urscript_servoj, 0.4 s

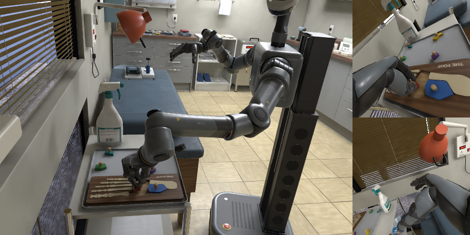R joints 25 57 -3 135 -122 60 -97, 479 -45 1130, 24 81 -54, 97 -18 17, 96, tips 17 -13 122, 29 106 124, 6 107 125, -18 107 121. L joints 23 63 9 53 88 -84 -67, 521 629 867, 3 -3 -100, -79 61 -5, 1, tips 17 -37 123, 24 -56 124, 6 -54 124, -13 -42 56. Torso joints 611. Camera 333 1336 1414, 10 -91 -40, -99 -14 6
servoj([0.4346, 0.9993, -0.0561, 2.3525, -2.1237, 1.0427, -1.6973]) # right
rq_move(0) # right
set_thumb([0.017, -0.013, 0.122]) # right
set_index([0.029, 0.106, 0.124]) # right
set_middle([0.006, 0.107, 0.125]) # right
set_ring([-0.018, 0.107, 0.121]) # right
servoj([0.3976, 1.1069, 0.1638, 0.9241, 1.5346, -1.4665, -1.1731]) # left
rq_move(251) # left
set_thumb([0.017, -0.037, 0.123]) # left
set_index([0.024, -0.056, 0.124]) # left
set_middle([0.006, -0.054, 0.124]) # left
set_ring([-0.013, -0.042, 0.056]) # left
set_torso([0.611])

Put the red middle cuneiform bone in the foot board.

servoj([0.4149, 1.0999, 0.1538, 0.8985, 1.5284, -1.4625, -1.1881]) # left
rq_move(255) # left
set_thumb([0.018, -0.048, 0.119]) # left
set_index([0.023, -0.049, 0.122]) # left
set_middle([0.006, -0.048, 0.121]) # left
